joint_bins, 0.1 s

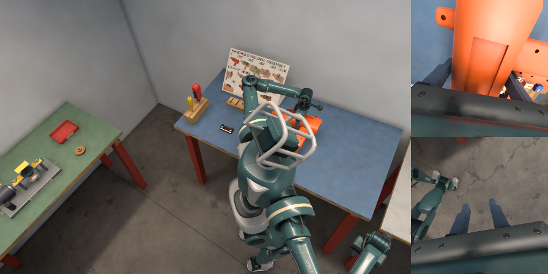R joints 71 96 -67 129 -86 92 2, 302 -389 157, 0 0 -100, 52 -85 0, 38. L joints 105 82 -108 117 -90 87 -9, 369 379 127, 1 1 -100, -70 -71 -1, 95. Torso joints 427. Base. Camera -229 -595 1471, 2 60 -80, 97 -20 -12

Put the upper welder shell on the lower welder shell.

128 128 128 128 128 128 128 88 127 135 130 146 127 131 139 199 128 128 128 128
